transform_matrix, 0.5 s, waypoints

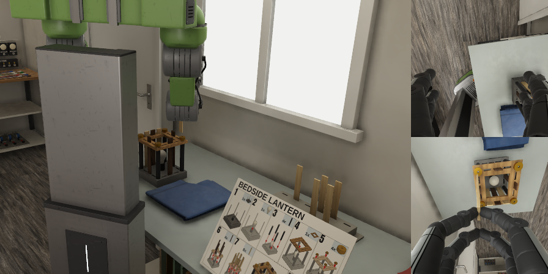R 592 5 410, 14 20 -97, -80 59 1, 0, tips 18 -8 146, 18 7 146, -18 5 145, -18 -5 145. L 470 423 341, 0 -1 -100, 75 -66 0, 126, tips 18 74 147, 18 -74 147, -18 -74 147, -18 74 147. Base. Camera -1037 -604 826, 90 26 -34, 29 -95 4
right matrix: -0.578 -0.804 0.140 0.592 -0.778 0.595 0.203 0.005 -0.246 0.009 -0.969 0.410; gripper: 0.000; thumb: 0.018 -0.008 0.146; index: 0.018 0.007 0.146; middle: -0.018 0.005 0.145; ring: -0.018 -0.005 0.145
left matrix: 0.659 0.752 -0.002 0.470 0.752 -0.659 -0.006 0.423 -0.006 0.002 -1.000 0.341; gripper: 0.126; thumb: 0.018 0.074 0.147; index: 0.018 -0.074 0.147; middle: -0.018 -0.074 0.147; ring: -0.018 0.074 0.147
base: 0.000 0.000 0.000

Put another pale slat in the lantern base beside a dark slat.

right matrix: -0.510 -0.851 0.124 0.597 -0.822 0.525 0.219 0.021 -0.252 0.010 -0.968 0.395; thumb: 0.018 0.017 0.131; index: 0.018 -0.030 0.121; middle: -0.018 -0.028 0.122; ring: -0.018 0.028 0.122
left matrix: 0.659 0.752 -0.002 0.470 0.752 -0.659 -0.007 0.422 -0.006 0.003 -1.000 0.341
